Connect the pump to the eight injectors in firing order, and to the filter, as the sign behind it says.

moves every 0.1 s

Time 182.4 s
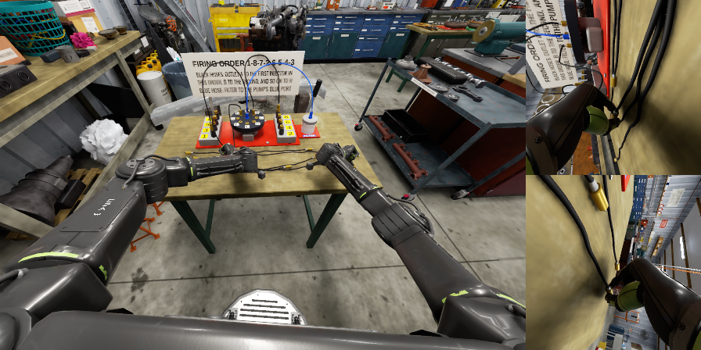C550 R595641377575564483524498597001t514535624i519558626m506545563r490542557l478541551e578599290 L455639381424564509490502401000t512463624i517442626m506456564r490459557l478458552e432580308 E503549

R498488498504501506500l500501499 L496484498500497494500t504485495i502517494m500499498
R497488497505503508500t503515495i500485494r500501499e509497499 L495483498499495492500r500499499e492489501
R497487497506504510500 L494481498498493490500r500498499
R496485497507504511500 L493480498497490488500
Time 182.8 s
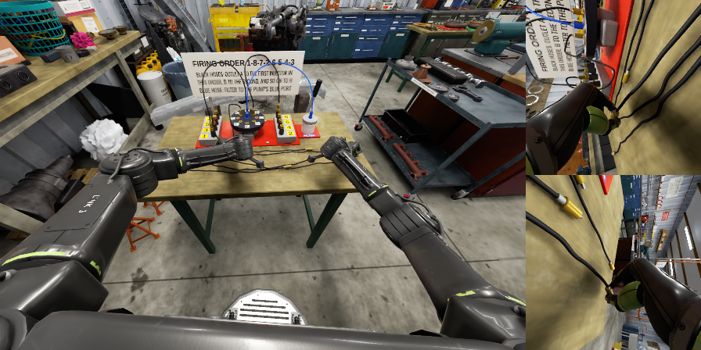C550 R594636377565575485529494595001t514535624i517558626m506545562r490543556l478542551e583598289 L453632380433574501499500400000t513463624i517442627m506455562r490458556l478458551e427575309 E503549

R495486496507505512500 L492481498496488488500
R493487496506505512500 L492481498496487488500
R492488496506505512500 L491481498496487488500
R491488495507505512500 L491483497495488487500
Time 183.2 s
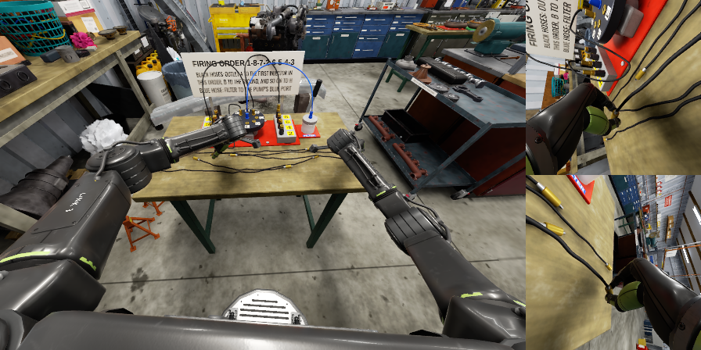C550 R590632376549586489538490592001t514535624i517558626m506545562r490543556l478542551e585599287 L450625379449584484518493402000t513463624i517442627m506455562r490457556l478458551e424572309 E503549

R490488495507505513500 L490483497495489487500
R489488494507505514500 L489481496496492486500
R487487494508505515500 L489480496496494484500
R485488494508506515500 L489481495497497484500
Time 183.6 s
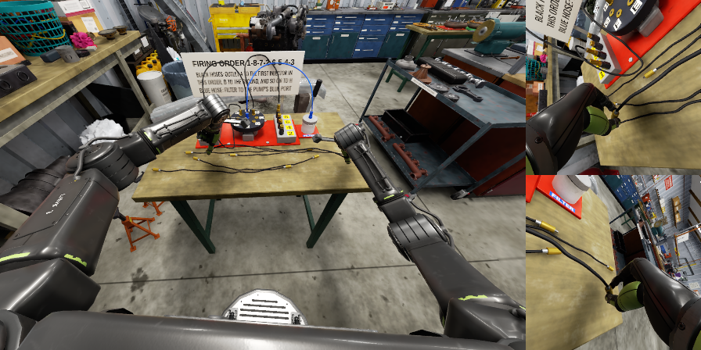C550 R585627374529596497547489587001t514535624i517558626m506545562r490543556l478542551e586601285 L447618378471592474526481405000t513463624i517442627m506455562r490457556l478458551e418569308 E503549

R484488494508507515500 L489482495499500484500
R482489493507507515500 L489482495499501483500e476494490
R481489493507508514500 L489482495499501482500
R480490493507509514500 L490482495499501482500
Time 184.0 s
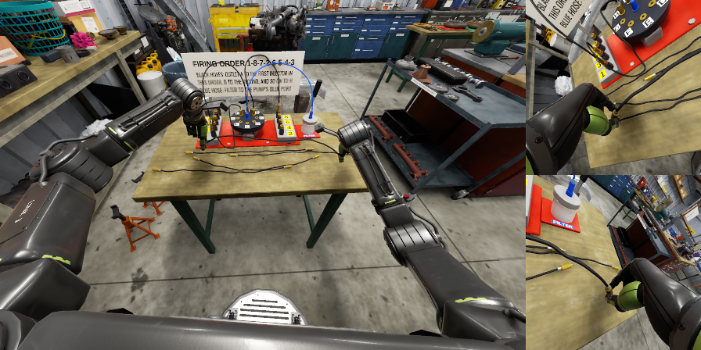C550 R576623372507600505559492580001t514535624i517558626m506545562r490543556l478542551e585604283 L443611376495596473519474405000t513463624i517442627m506455562r490457556l478458551e407567303 E503549

R478490493506509515500 L490484494499501482500
R477490493505509514500 L491483495499501482500
R476491494505509513500 L492484496499501482500t503485495
R475491494504510513500t504515495 L492486496499501481500
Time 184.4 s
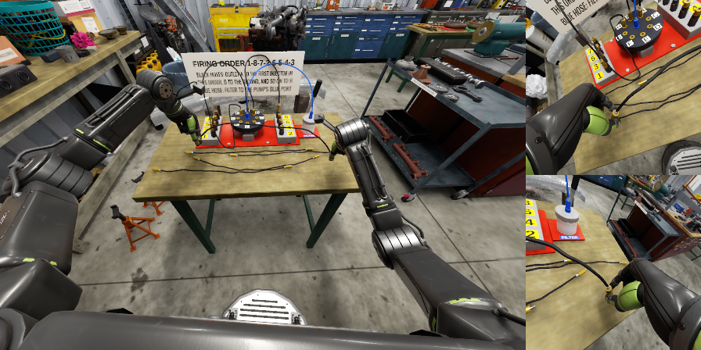C550 R565620370488598514571499570001t514535624i517558626m506545562r490543556l478542551e579608282 L440604375521593471510468406000t513463624i517442627m506455562r490457556l478458551e400568298 E503549

R474491494504510513500 L492487496500502482500
R473492493504509511500e483505501 L493487497501502483500
R474493493505508510500e490503500 L494488497502503483500
R477494495505507509500e497500501 L495490497502503485500
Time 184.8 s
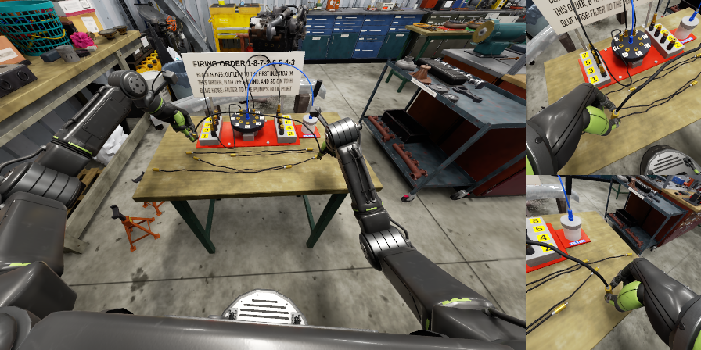C550 R553616368474594523580507560002t516535625i517558626m506545562r490543556l478542551e573610282 L438599374543585471498469405000t513463624i517442627m506455562r490457556l478458551e395570294 E503549

R480495495504505507500e500499501 L497492498503502488500
R484496496503504506500e502498502 L498494499503502490500
R487497497503503505500e499499502 L499495499502501492500
R493498498 L500497498501501495500
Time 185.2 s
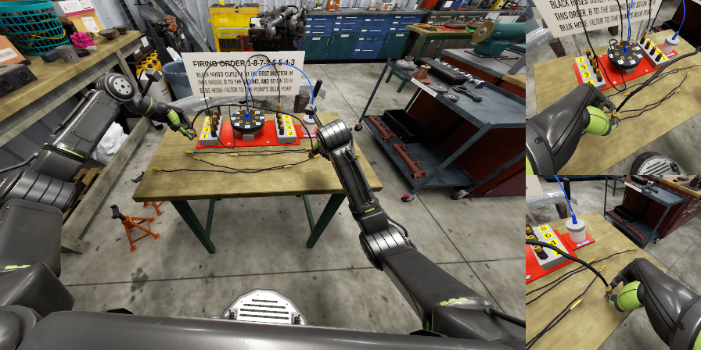C550 R547615367469591529582510556002t516535625i517558626m506545562r490543556l478542551e573610283 L437597374553580473492473404000t513463624i517442627m506455562r490457556l478458551e393572291 E503549

hold
L501498499
L501498499
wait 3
R502499499 L502499498
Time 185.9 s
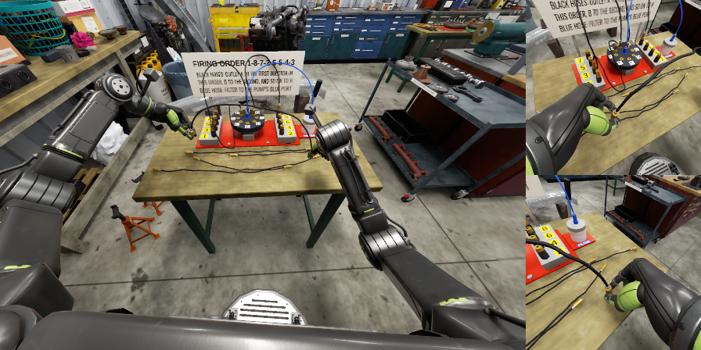C550 R546615367469590529582511556002t516535625i517558626m506545562r490543556l478542551e572610283 L437597374555579473491473404000t513463624i517442627m506455562r490457556l478458551e392572291 E503549

hold
hold
hold
B502501500
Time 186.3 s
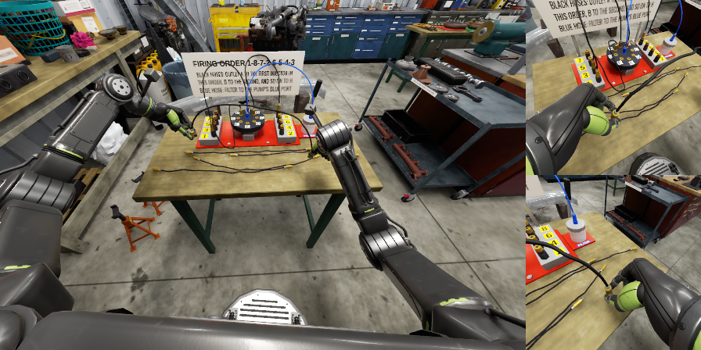C550 R546615367469590529582511556002t516535625i517558626m506545562r490543556l478542551e573610283 L438597374555579473491473404000t513463624i517442627m506455562r490457556l478458551e392572291 E503549

B508503500
R501500499500501500500 B517506500
Lt502485495i502518493 B526509500
R499501503 B534512500
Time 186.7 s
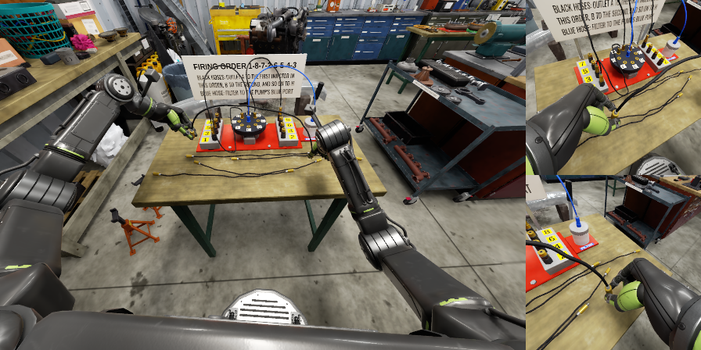C550 R546615368469590529583511555002t516535625i517558626m506545562r490543556l478542551e573610282 L437597375555579473491473404000t512463624i517442627m506455562r490457556l478458551e393572291 E503549

L500500502 B541514501
B546516501
B550517501
B552518500
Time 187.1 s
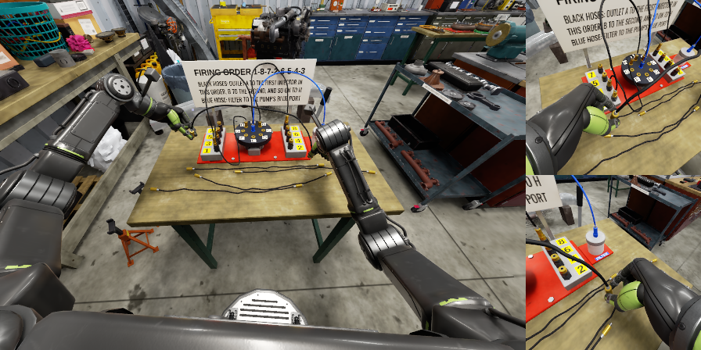C550 R546615368469590529583511555002t516535625i517558626m506545562r490543556l478542551e572610283 L438597374555579473491473404000t511463624i517442626m506455562r490457556l478458551e393572292 E503549

B552518500
B550518500
B548517501
B544515501
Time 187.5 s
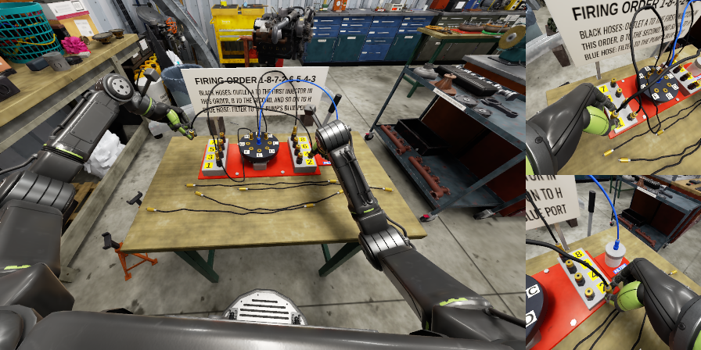C550 R546615367469591529583510555002t516535625i517558626m506545562r490543556l478542551e573610280 L438597373555579473491473404000t511463624i517442626m506455562r490457556l478458551e393572288 E503549

B537513500
B530510500
B522508500
B514505500
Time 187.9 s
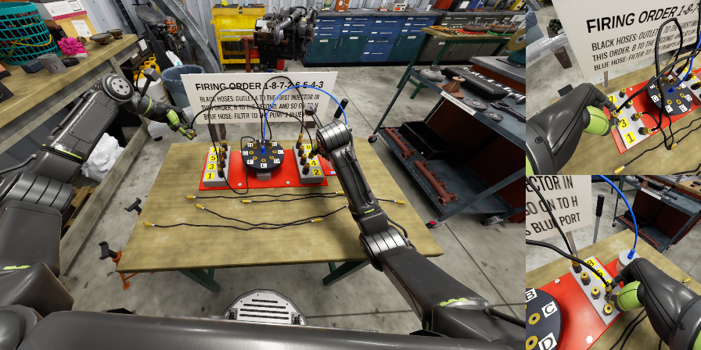C550 R546615366469591529583511555002t516535625i517558626m506545562r490543556l478542551e573610280 L438597373555579473491473404000t511463624i517442626m506455562r490457556l478458551e392572289 E503549

hold
Lt505485495
hold
hold
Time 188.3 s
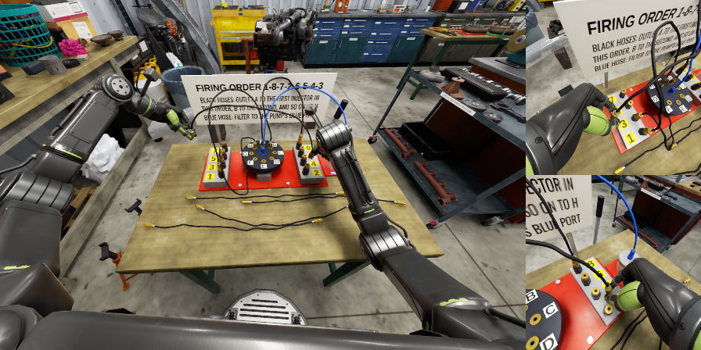C550 R546615367469590529583510555002t516535625i517558626m506545562r490543556l478542551e573610283 L438596373555579473491473404000t511463624i517442626m506455562r490457556l478458551e392572291 E503549

hold
hold
hold
hold
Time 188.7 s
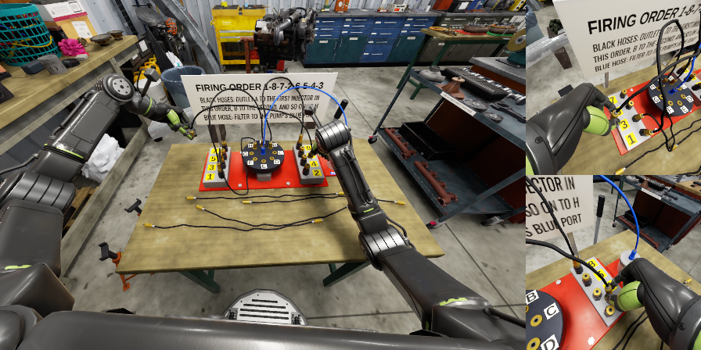C550 R546615367469590529583511555002t516535625i517558626m506545562r490543556l478542551e572610283 L438597374555579473491473404000t512463624i517442626m506455562r490457556l478458551e393572291 E503549

hold
hold
hold
hold
Rt501515495
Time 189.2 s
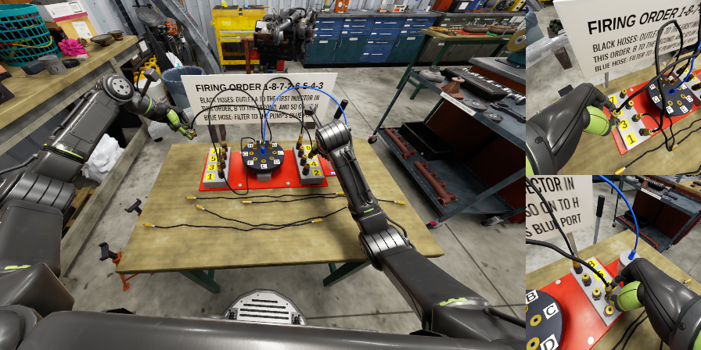C550 R546615367469590529583511555002t516535625i517558626m506545562r490543556l478542551e572610283 L438597374555579473491473404000t512463624i517442626m506455562r490457556l478458551e392572291 E503549

hold
R497498498501501501500 L501498499500500498500
R491497497502502503500e502497502 L500496499501501495500
R484497497502503504500e501496504 L498495500502501493500
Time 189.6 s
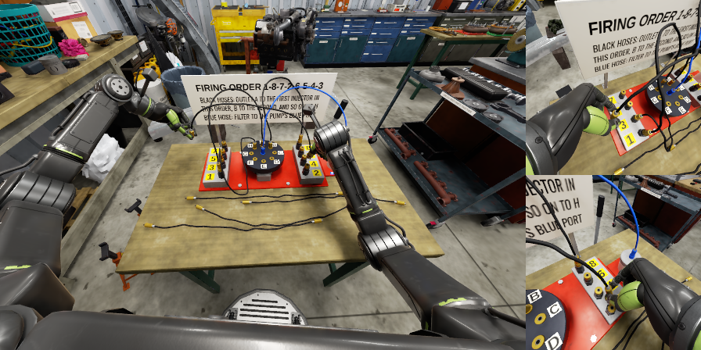C550 R544615367468589531583511554001t515535624i517558626m506545562r490543556l478542551e572610283 L438596374557577473490474404000t512463624i517442626m506455562r490457556l478458551e392573291 E503549

R478496496503503504500e498495506 L495494502501501492500
R468496497502502504500e496491510 L498496506498501493500
R459495500502500503500e495484517 L506499512496500496500
R455495504e492478521 L519505517495500498500
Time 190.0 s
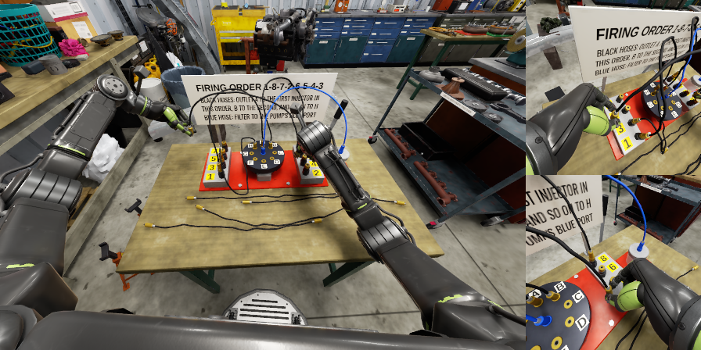C550 R530613367464587535584514552001t515535624i517558626m506545562r490543556l478542551e571606287 L437595377564571471487473405000t512463624i517442626m506455562r490457556l478458551e396572294 E503549

R457495508501500502500e485479521 L530512519494500498500
R465495512501500503500t503517494i502483494e479485515 L534518521495500498500
R475498513501499503500t503515495i502485495e479491510 L532524524497500499500
R485499513503500502500e487495505 L527523523500499500500t505483494i502518493
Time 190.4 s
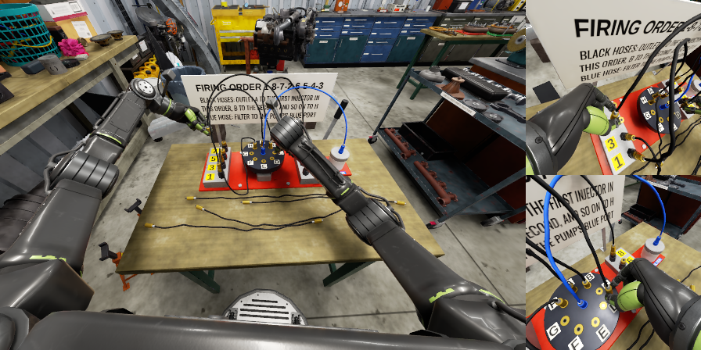C550 R514612372462585536584515553001t515535624i517558626m506545562r490543556l478542551e564599294 L450603387566567466485467407000t512463624i517442626m506455562r490457556l478458551e412571305 E503549

R493502510506500500500 L522521517504499500500t505480493i503521492
R498501506507500499500t502515495 L516516511507499500500t506477491i504524490
R500501503508500499500 L509510505508499499500t505479493i502522491
R500501501508500499500 L505507501507499498500t504485493i499515492
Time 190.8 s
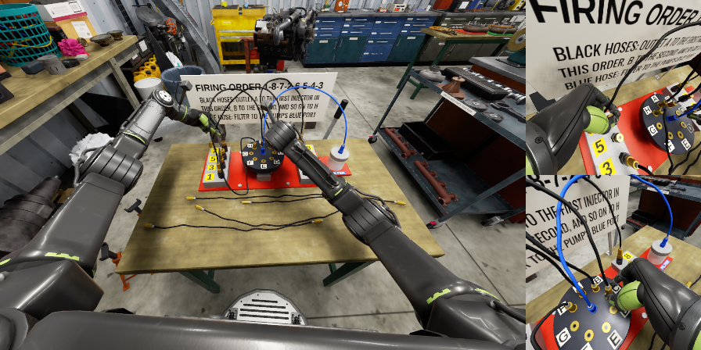C550 R512613376462581544584510554001t515535624i517558626m506545562r490543556l478542551e562600293 L457611393567569471486474405000t511456622i517450624m506455562r490457556l478458551e419573307 E503549

R500502500506500498500 L503505500506498498500t506482492i503518490
R501501500504500499500 L503503499505499499500t508477489i505522488
Lt508476489i504523487
R501499499501500500500
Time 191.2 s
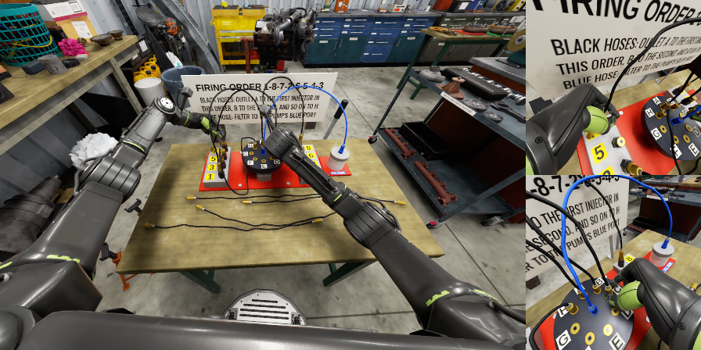C550 R512614377464579549584505554001t515535624i517558626m506545562r490543556l478542551e563602292 L458613394568569477486481403000t509455621i518453623m506455562r490457556l478458551e417577305 E503549

Li504521488
Lt509485493i502512493
Li502511493
hold
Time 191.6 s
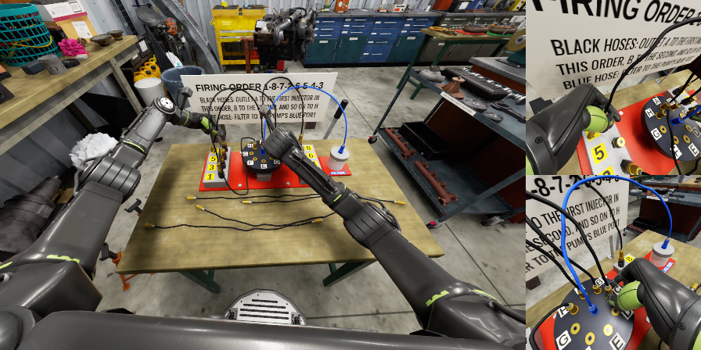C550 R512614377464579550584504554001t515535624i517558626m506545562r490543556l478542551e563602292 L458613394569569477486481403000t509448619i519461619m506455562r490457556l478458551e417577305 E503549

hold
L499498498t508489495i501507496m500500502r500500501l500500501
L496498498t507502501i499495502m500501505r500501504l501501504
L492499498500500502500t506514505i497483506m500501507r500502509l501502507
L489499498500500506500t506515505i497483506m500501509r500502506l500502504
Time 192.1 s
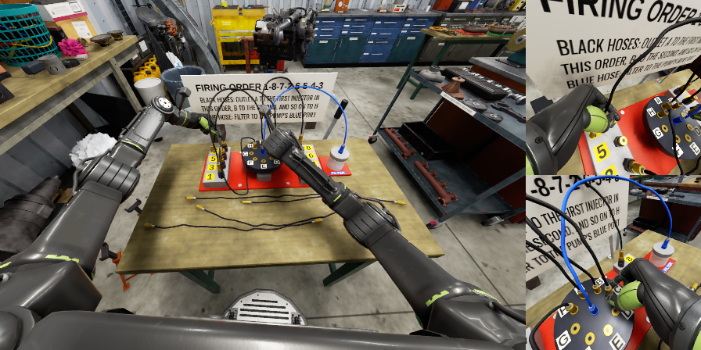C550 R512614377464579550584504554001t515535624i517558626m506545562r490543556l478542551e563602292 L456613394568570477487480403000t508450619i519458620m506456566r490458560l479459555e417576305 E503549

L488501498500500509500t505525505i496468505m500501507
L488504498500500511500t505525504i495464503m500500508r500500502l500500502
L489510498500500513500t506519503i496468501
L489513499501500513500i499494500m500500501r500500502
